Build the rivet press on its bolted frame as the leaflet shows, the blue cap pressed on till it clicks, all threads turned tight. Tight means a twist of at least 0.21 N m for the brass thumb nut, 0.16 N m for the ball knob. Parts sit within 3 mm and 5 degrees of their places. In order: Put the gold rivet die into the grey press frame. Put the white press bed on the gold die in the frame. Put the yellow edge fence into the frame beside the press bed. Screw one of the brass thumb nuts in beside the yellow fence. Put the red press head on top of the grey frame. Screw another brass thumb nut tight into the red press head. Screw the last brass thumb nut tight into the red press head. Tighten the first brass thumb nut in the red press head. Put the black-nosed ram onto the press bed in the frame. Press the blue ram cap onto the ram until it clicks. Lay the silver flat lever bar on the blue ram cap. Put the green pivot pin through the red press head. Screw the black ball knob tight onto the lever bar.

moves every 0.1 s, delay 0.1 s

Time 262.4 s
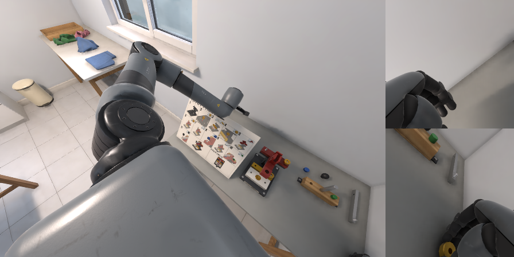C556 R657686210510598485583500556019t517528623i525563624m506564625r487540565e581592146 L549641376482598509450499414034t516479624i526428625m506427625r487460567e462555350 E550555

Rt502520494i499489497r500500497
Rt502521494r500500497
Rt502520494i499490497r500500497
Rt501517496i499492498m500490496
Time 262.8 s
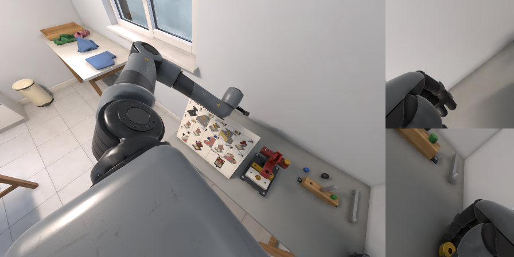C556 R657686210510598485583500556019t517528623i525563625m506564625r487540561e581592146 L549641376482598509450499414034t516479624i526428625m506427625r487460567e462555350 E550555

R500497502t501515496i499493498m500491496r500501497
R499494505500499500500t501514496
R497491512500498500500t501513497i500494498m500492497
R494490519500497500500i500495498m500493497r500501499
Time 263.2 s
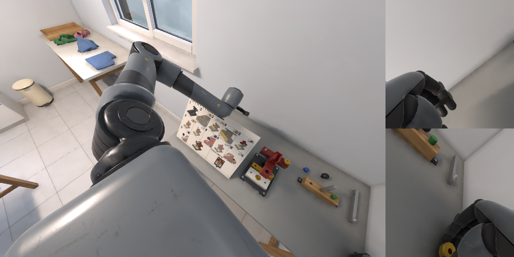C556 R657685211510598485583500556020t517527624i525563625m506564625r487541558e582592146 L549641376482598509450499414034t516479624i526428625m506427625r487460567e462555350 E550555

R493487528500496500500t501513497
R492485534500495500500r500501499
R490482541500493500500r500501499e512498511
R488481545500492500500t501515496i500494499m500492497e514497514
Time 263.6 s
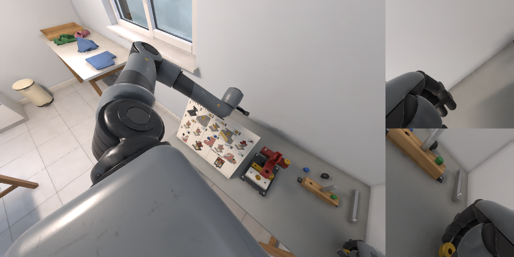C556 R654679222511598486579500561020t517527624i525563624m506564625r487542557e584592149 L549641376482598509450499414034t516479624i526428625m506427625r487460567e462555350 E550555

R488480547500490500500
R488480547500489500500
R488480547500489500500
R488479547500489500500
